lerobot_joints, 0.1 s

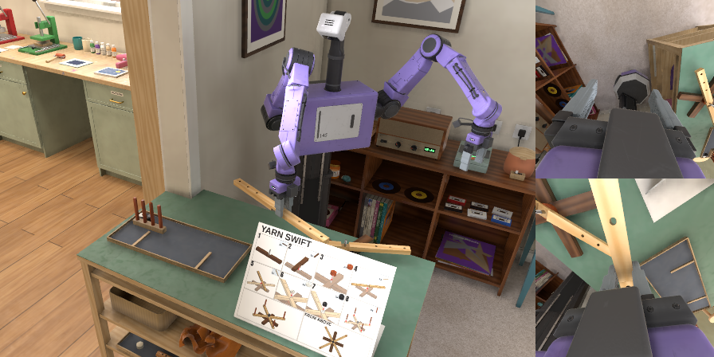R joints 153 -6 -20 113 33 -52 -37, 453 -346 218, 0 0 -100, 36 -93 0, 27. L joints 167 24 -8 104 -4 -71 38, 465 390 302, 0 0 -100, 34 -94 0, 94. Torso joints 805. Base. Camera 1639 -831 1075, -82 29 -50, 32 95 3
{"right_j1.pos": 152.9, "right_j2.pos": -5.8, "right_j3.pos": -19.8, "right_j4.pos": 113.0, "right_j5.pos": 33.4, "right_j6.pos": -51.7, "right_j7.pos": -37.2, "right_grip.pos": 29, "left_j1.pos": 166.8, "left_j2.pos": 23.8, "left_j3.pos": -8.2, "left_j4.pos": 103.7, "left_j5.pos": -4.2, "left_j6.pos": -71.4, "left_j7.pos": 37.8, "left_grip.pos": 100, "t1.pos": 804.7, "forward.pos": 0.0, "left.pos": 0.0, "turn_left.pos": 0.0}

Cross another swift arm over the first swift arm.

{"right_j1.pos": 150.1, "right_j2.pos": -14.2, "right_j3.pos": -12.0, "right_j4.pos": 109.6, "right_j5.pos": 40.0, "right_j6.pos": -53.2, "right_j7.pos": -15.2, "right_grip.pos": 17, "left_j1.pos": 166.8, "left_j2.pos": 23.8, "left_j3.pos": -8.2, "left_j4.pos": 103.7, "left_j5.pos": -4.1, "left_j6.pos": -71.5, "left_j7.pos": 37.8, "left_grip.pos": 100, "t1.pos": 804.3, "forward.pos": -0.1, "left.pos": 0.0, "turn_left.pos": 0.0}
